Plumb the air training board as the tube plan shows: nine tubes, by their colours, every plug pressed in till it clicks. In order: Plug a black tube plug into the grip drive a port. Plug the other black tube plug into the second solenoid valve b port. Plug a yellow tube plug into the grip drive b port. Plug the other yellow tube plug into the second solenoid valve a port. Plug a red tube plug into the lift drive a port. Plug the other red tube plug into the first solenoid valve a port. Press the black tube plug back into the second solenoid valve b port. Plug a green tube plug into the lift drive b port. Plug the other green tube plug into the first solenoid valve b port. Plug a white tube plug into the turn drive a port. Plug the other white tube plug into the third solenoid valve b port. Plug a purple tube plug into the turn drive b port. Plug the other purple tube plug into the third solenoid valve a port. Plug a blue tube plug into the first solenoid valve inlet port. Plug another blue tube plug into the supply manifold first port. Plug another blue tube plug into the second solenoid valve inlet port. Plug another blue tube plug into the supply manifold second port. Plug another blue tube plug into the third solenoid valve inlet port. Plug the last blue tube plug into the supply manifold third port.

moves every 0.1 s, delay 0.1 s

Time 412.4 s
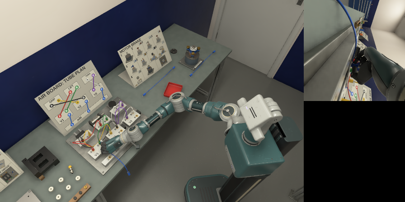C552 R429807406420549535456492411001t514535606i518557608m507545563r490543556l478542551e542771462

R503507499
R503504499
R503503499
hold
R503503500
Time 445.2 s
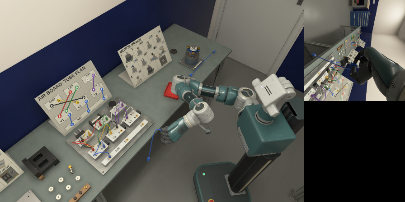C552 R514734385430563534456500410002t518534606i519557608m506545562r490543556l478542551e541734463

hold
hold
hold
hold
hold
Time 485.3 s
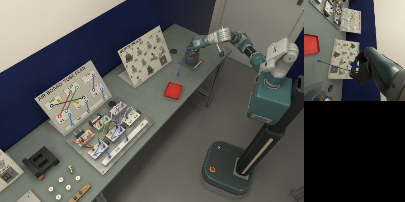C552 R565734539470576558407490465002t518534607i519556608m506545562r490543556l478542551e647741572

R482499445507492500500e455489480
R483500446507493500500
R483501447507493500500
R483501448507493499500
R484500453506494500500
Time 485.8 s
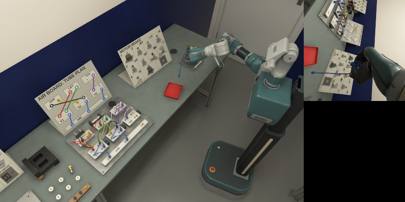C552 R555734512462567563413496452002t518534607i519556608m506545562r490543556l478542551e623736561

R488500462505495500500
R493500475503496500500
R498499488
hold
R501500499
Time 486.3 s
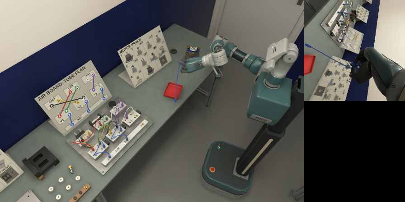C552 R549734496457563565417500445002t518534607i519556608m506545562r490543556l478542551e610733550

hold
hold
Rt500507495i501495498
R501500498
hold
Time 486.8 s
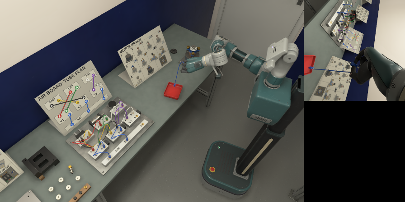C552 R549734496457563565417500445002t518534606i519557608m506545562r490543556l478542551e610733550

hold
hold
hold
hold
Rt500505497i501492496
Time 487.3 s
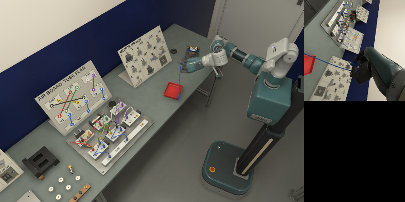C552 R549734496457563565417500445001t518535605i518558609m506545562r490543556l478542551e610733550

hold
hold
hold
hold
hold
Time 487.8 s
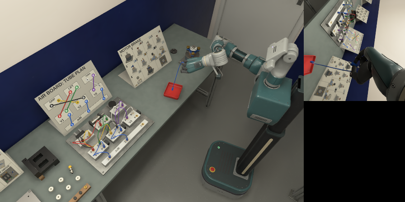C552 R549734496457563565417500445001t518535605i518558609m506545562r490543556l478542551e610733550

hold
hold
hold
hold
Rt500504498 B500502506
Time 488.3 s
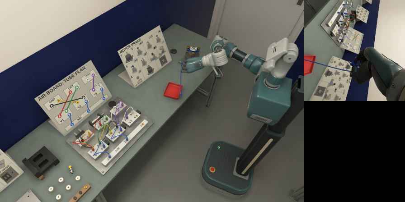C552 R549734496457563565417500445001t518535605i518558609m506545562r490543556l478542551e610733550

B500504518
R500500497 B500508533
B500511548
B500514560
B500515569
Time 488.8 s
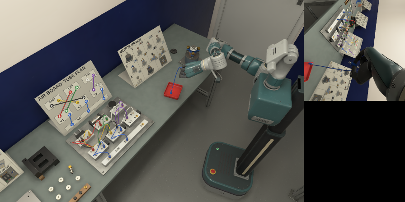C552 R544734483452563561422500438002t518535605i518557608m506545562r490543556l478542551e601733542

B499517574
B499517576
B499517575
B500516571
B500515563
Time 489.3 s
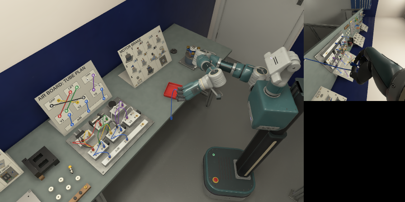C552 R536734441438563546441500420002t518535605i518557608m506545562r490543556l478542551e575733513

B500512552
B499509539
B500505525
hold
hold
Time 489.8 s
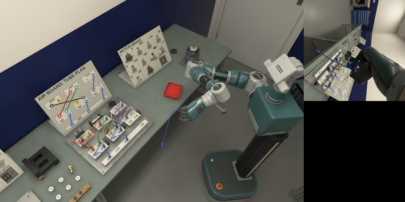C552 R537734413430563535455500411002t518535605i518557608m506545562r490543556l478542551e563733491

Ri502492495
hold
hold
hold
hold
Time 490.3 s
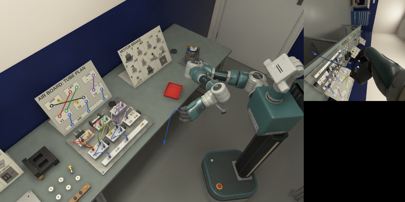C552 R537734413430563535455500410001t518535605i519557608m506545562r490543556l478542551e563733491

hold
hold
hold
hold
hold
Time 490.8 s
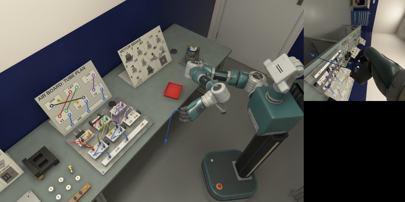C552 R537734413430563535455500410001t518535605i519557608m506545562r490543556l478542551e563733491

hold
hold
hold
hold
hold
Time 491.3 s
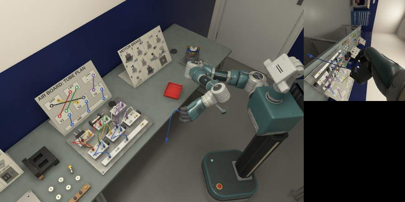C552 R537734413430563535455500410001t518535605i519557608m506545562r490543556l478542551e563733491

hold
R501514499
R501530500501500501500
R501545502501500502500
R501552502501500503500
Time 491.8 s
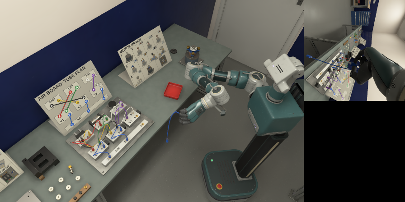C552 R537740413430563535455500410001t518535605i519557608m506545562r490543556l478542551e563737492

R500556503501500503500
R497556504501499502500
R491554509501499502500e514527522
R484550515501500502500
R475542523501500502500i501491495
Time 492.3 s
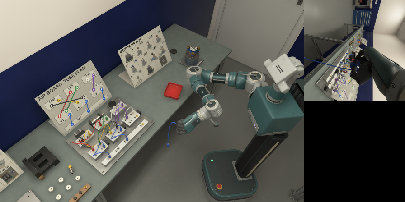C552 R535768416427559535456500410001t518535605i519557608m506545562r490543556l478542551e568753500

R467533528
R461522531t501506497i502490494
R459515533t501508496i503489493
R457509534t501510495i502488492
R457508534t501511494i498487492e513491521
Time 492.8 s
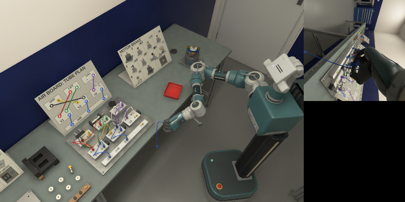C552 R517783431427558536456500410001t518534606i523556607m506545562r490543556l478542551e577758516

R457507534t503513493i497487492
R457507534i501486491
R457507534
R457507535
R459509533
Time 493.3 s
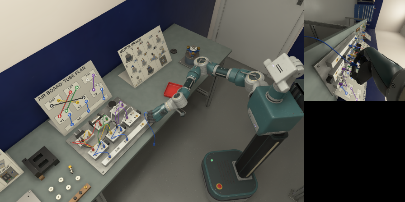C552 R494788449427558536456500410001t518535606i519556607m506545562r490543556l478542551e582755523

R462512531
R472517522
R483519514
R493514505
R498505502501500501500t501509496i502489494
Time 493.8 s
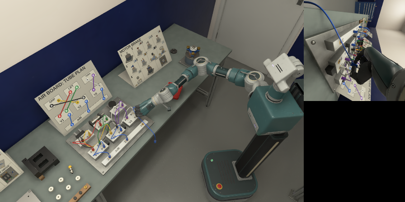C552 R476796462427558536456500410001t518535606i519556607m506545562r490543556l478542551e582755522

Rt501504498i501493497
R502499499
hold
Rt500505497
hold
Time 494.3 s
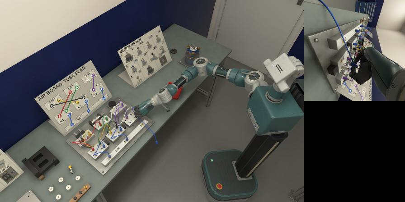C552 R476797463426557536456500410002t518534606i519556608m506545562r490543556l478542551e582756522

hold
hold
hold
R501499500
hold
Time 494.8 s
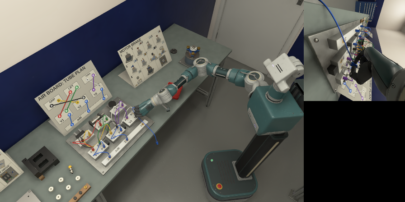C552 R476797463426557536456500410002t518534606i519556608m506545562r490543556l478542551e582756522

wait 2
R499503500501500502500
R496507500501500504500
R495511501501500505500
R495510500502500505500
R497510500502500504500t500507497i501492497e499509495
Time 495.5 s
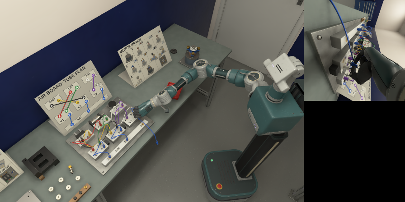C552 R474800464424553537456499410002t518534606i519556608m506545562r490543556l478542551e582759521

R498509500501500503500e499506496
R499507500
R500505499
R501504499
R502504499
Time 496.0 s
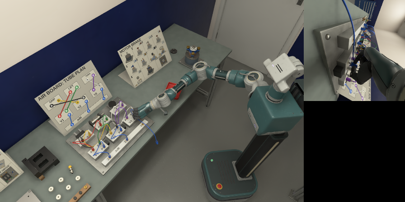C552 R472804464422550537456498410002t517534607i518556608m506545562r490543556l478542551e582762520

R504502498
R505500498t501509496i502491495
R507500497t501510495i502489494
R507500497t502512494i503488493
R507501497t502513493i503486492
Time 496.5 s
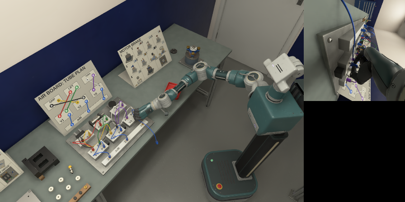C552 R474804463422550537456498410002t517534607i518556609m506545562r490543556l478542551e583763520

R507501497t502515492i503485491
R506502497t503517490i504484489
R505503498
hold
hold
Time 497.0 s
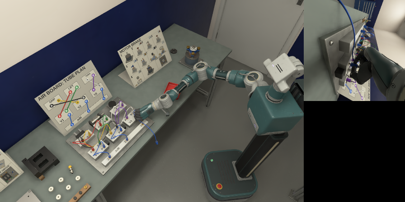C552 R475804463422549537456498410001t517534607i518556608m506545562r490543556l478542551e583763520

hold
hold
R503503498502500498500t503520488i504481487
R503503497504500497500
R503504498503500498500
R503506498500500500500t503520487
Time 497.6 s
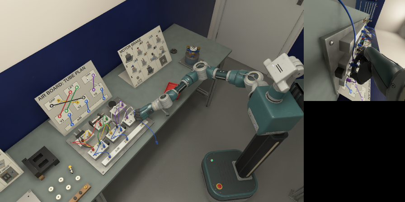C552 R475805463422550539456501410001t517534607i519556608m506545562r490543556l478542551e582762520

R504508499
R504510499499500500500
R503510499499500500500
R503511499
R503512499499500499500
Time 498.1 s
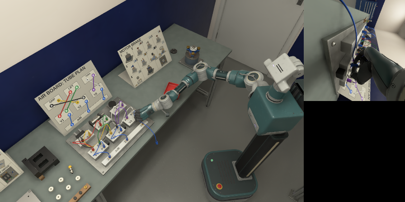C552 R475806462422549538456500410001t515534607i519556609m506545562r490543556l478542551e583764520

R503513499
R503512500
hold
R503506499
R503503499
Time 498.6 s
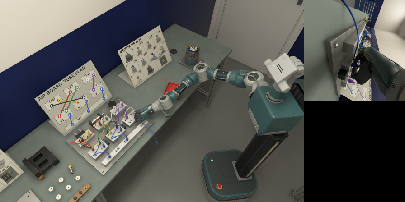C552 R475807462422549538456498410001t515534607i519556609m506545562r490543556l478542551e583765519

R503502499
hold
hold
R503501499t504518490i503483488m500500501r500500501
R502500499500500500500t503508495i501494494m500499505r500499502l500500502
R501499499t502496499i499508498m500499506r500499505l501497505
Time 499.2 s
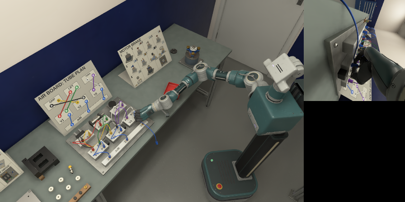C552 R475807462422550538456499410001t515534607i519556609m506545563r490543556l478542551e583765520

Rt501493498i498513499m500498508r500498505l501497507
Rt501490501i498513500m500500503
R502499499i499509501m500500505r500500502l500500504
Rt500497501i499505500r500500502
R503499499r500500502
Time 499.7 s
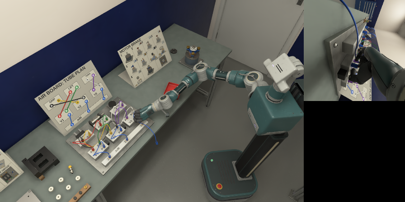C552 R475807462422550538456499410017t517525606i517570607m506543571r490541562l478539558e583765520

R513493493i500501500r500500502
R525485487501501501500r500500502
R533469481502504503500i500498501
R537458477503508504500i500497500r500499501
R544459472503509504500e495496497
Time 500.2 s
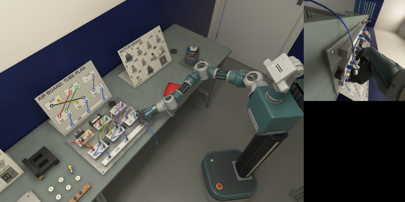C552 R484801458422548540454499411018t517524607i517572608m506543574r490541565l478539560e585764522

R551471468503508504500
R557490467503506503500
R561507466502504502500
R562518466
R560525467501502501500e500528477
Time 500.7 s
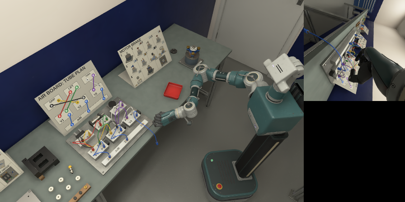C552 R510790444424542550444500417017t517524607i517570607m506543574r490540566l478539560e584768518

R554537470e503531476
R545548474e508534476
R533559480501501500500e514534480
R522565486e516530484
R515566490e516526487
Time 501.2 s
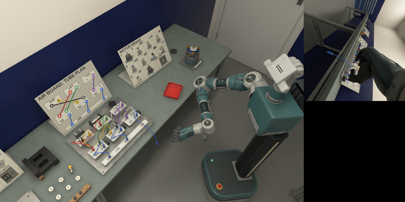C552 R535810430425541552443500418017t517524607i517570607m506543574r490540566l478539560e587785507

R510563493e515522489
R507551495e512516490
R505537496e508511492
R503520498
hold
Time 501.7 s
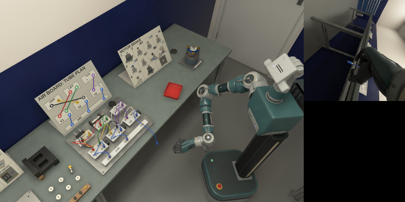C552 R540839427425540553442500418017t517524607i517570607m506543574r490540566l478539560e594795500

hold
hold
hold
R501500499
R500500499
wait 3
R487500500499502498500
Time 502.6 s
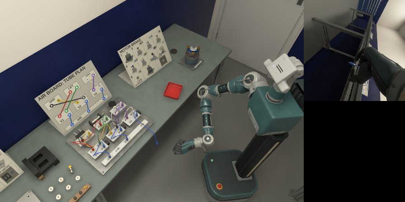C552 R540841426425541553442500418017t517524607i517570607m506543574r490540566l478539560e594796500

R471500500499505495500
R456500500498509492500
R450501500498510490500e481490482
R451501503498509491500e481489483
R457501506498507493500e484490487
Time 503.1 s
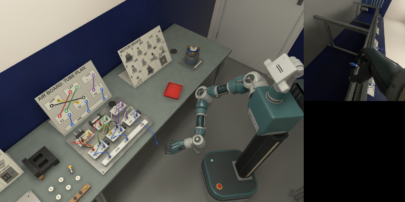C552 R524842427436549559434505425017t517524607i517570607m506543574r490540566l478539560e589794494

R469502510498504495500e491492495
R480502512e495494502
R488502512
R492501509
R495500504
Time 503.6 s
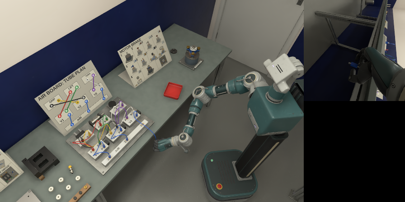C552 R509844432444555562429508430017t517524607i517570607m506543574r490540566l478539560e584790492

hold
hold
hold
R501500500
Rt500502500i500498500
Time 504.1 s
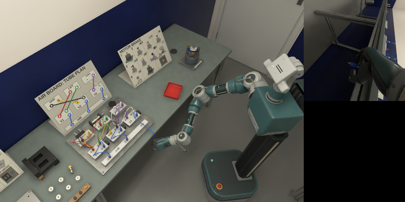C552 R507844433444555562430508429017t517524607i517570607m506543574r490540566l478539560e584789493

Rt501504500i501495500
hold
Rt501503500i501495500
Rt500502500i500495500
Rt500502500
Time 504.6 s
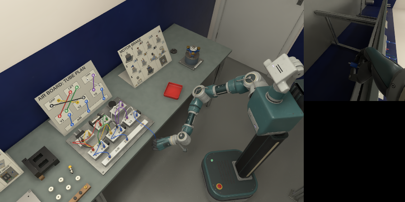C552 R507844434444555562430508429010t518528607i518564607m506543574r490540566l478539560e584790493

Rt500503500i500495500
Rt500503500i501495500
Rt500503500i501495500
Ri500499500
Rt501505497i501495497m500500499r500500499l501500499
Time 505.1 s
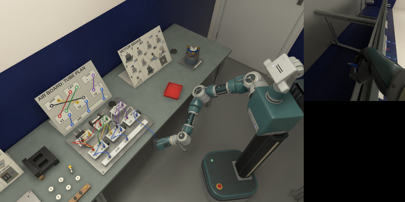C552 R507844434444555562430508429003t517532607i519558608m506543574r490540566l478539560e584790493

Rt501512494i502489494m500500497r500500497l501500497
Rt502516491i503485491
Rm500500497r500500497l501500497
R503498498m500500497r500500497
R511494491t501514492i502488493m500500497l500500498
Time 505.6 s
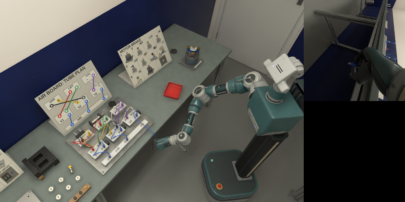C552 R507844434444555562430508429001t518534606i519556607m506543571r490540563l479539557e584790493

R521489483t500509495i501491496m500500497r500500497l500500498
R526477478500499500500t500507496i500493497m500500497l500500498
R525465479499498500500m500500497r500501497l500501498
R516453487499496501500t501509496i502492496m500500497l500501498e492487508
R506447495499494501500t501510495i502490495m500501498l500501498e489480514
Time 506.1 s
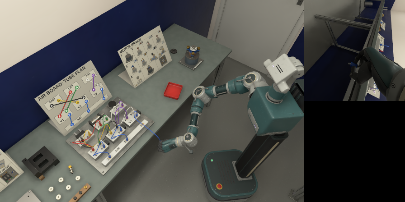C552 R516835426443555561431507428001t518534607i519556607m506543566r490540559l479540553e584790492

R500444499499494501500t501512494i502489494m500501498r500501499e488477516
R500443499498494500500t502513492i502488493m500501499l500501499e489477514
R500443500498493500500t502512493i502489494m500501499r499501499e489475513
R497444501499493500500t501507496i501493497r499501499l500501499
R490448507499493501500r500501499
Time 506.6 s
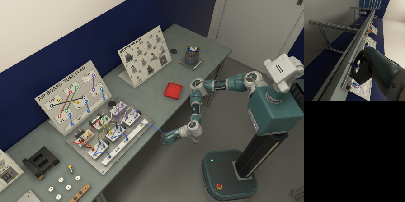C552 R517807425436556552440504420002t518534607i519556607m506545563r490541557l478541551e579779500

R481453514498493501500r500502499
R470466523498493501500
R462480529498494500500i502492496
R457494533499495500500t501509495i502491495
R457502533499495501500t501511494i502490494
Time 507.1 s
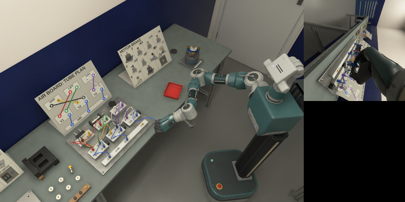C552 R505787433430557542450502413002t518534607i519556608m506545563r490543555l478542550e578767511

R460509531499496501500t501512493i502488493
R465514528499497501500t501514492i502487492
R479521517t501515491i503486491e504501505
R492525506
R500518499500499500500
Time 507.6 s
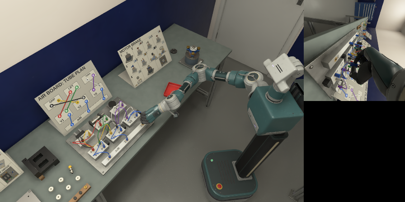C552 R486792448427557537455500411002t518534607i519556607m506545563r490544555l478542550e581764517

Rt501511494i502489494
Rt501507497i501493497
hold
hold
hold
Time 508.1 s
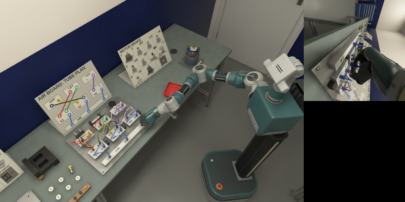C552 R486797448427557536456500410002t518534607i519556608m506545563r490544555l478542550e581765517

hold
R501505498501500503500
R500510498502500505500
R500513497502500505500t501508496i501492496
R500512498502500505500
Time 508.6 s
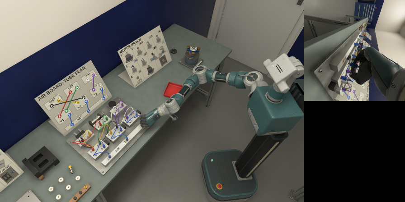C552 R485800447424554537456500410002t518534607i519556608m506545563r490544555l478542550e582768516

R501510498
R501508499
R501505499
R501505499
R502503499
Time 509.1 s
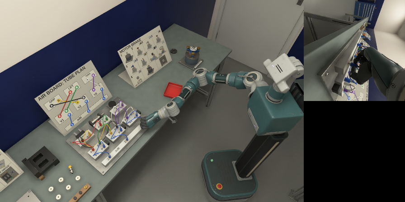C552 R485804447422551538456499410002t518534607i519556608m506545563r490544555l478542550e583772515

R503503499t501509495
R502503499t501510495i502490495
Rt502512494i503489494
R501503500t502513493i503487493
Rt502515491i500485491
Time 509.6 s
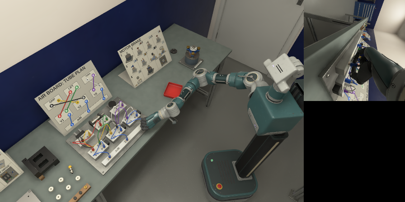C552 R485804446422551537456499410001t517534607i525556608m506545563r490544555l478542550e583772515

Rt503516491
Ri503484490
hold
R501501500t504518490i504483489
R501501501496500503500t504519489i504481487
